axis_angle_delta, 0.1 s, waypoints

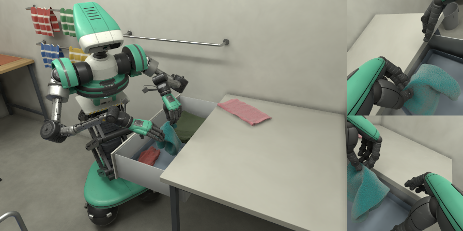R 534 30 271, -6 41 -91, 74 63 23, 95, tips 15 -8 124, 21 102 126, 4 102 126, -12 103 122, -28 102 104. L 488 168 280, -1 0 -100, -100 0 1, 3, tips 18 -40 123, 20 -59 126, 4 -56 125, -13 -51 122, -27 -53 110. Base. Camera 1454 -457 976, -72 48 -50, 57 82 -4

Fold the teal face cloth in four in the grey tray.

right position: -0.4 0.6 -0.4; rotation: 0.72 0.31 -0.62 4.1; gripper: 9.5; thumb: 0.1 -0.2 -0.1; index: 0.0 0.1 0.0; middle: 0.0 0.0 0.0; ring: 0.0 0.1 -0.1; little: 0.0 0.0 0.0
left position: 0.0 0.0 0.0; rotation: 0.67 0.06 0.74 0.7; gripper: 0.0; thumb: 0.0 -2.2 -1.0; index: 0.0 1.6 -0.6; middle: 0.1 0.6 -0.3; ring: 0.0 -0.1 0.0; little: 0.0 0.0 0.0
base: 0.0 0.0 0.0
